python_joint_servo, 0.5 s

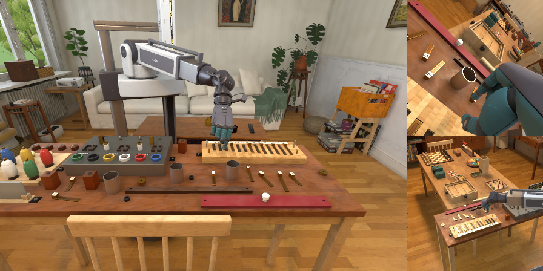R joints -27 83 82 -35 -60 55, 674 220 89, 0 -9 -100, 95 -31 2, 12, tips 15 26 122, 15 70 123, 7 36 87, -8 31 78, -18 32 70. Torso joints 706. Base. Camera 1239 -68 426, -84 31 -44, 34 94 2
arm.servo_j([-0.478, 1.444, 0.082, -0.606, -1.054, 0.967])
arm.gripper.move(0.012)
arm.move_thumb(0.015, 0.026, 0.122)
arm.move_index(0.015, 0.070, 0.123)
arm.move_middle(0.007, 0.036, 0.087)
arm.move_ring(-0.008, 0.031, 0.078)
arm.move_little(-0.018, 0.032, 0.070)
torso.move(0.706)
base.move(0.000, 0.000, 0.000)

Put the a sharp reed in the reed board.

arm.servo_j([-0.367, 1.394, 0.124, -0.632, -0.985, 0.897])
arm.gripper.move(0.011)
arm.move_index(0.015, 0.069, 0.123)
arm.move_middle(0.006, 0.036, 0.087)
arm.move_ring(-0.008, 0.032, 0.078)
arm.move_little(-0.018, 0.032, 0.071)
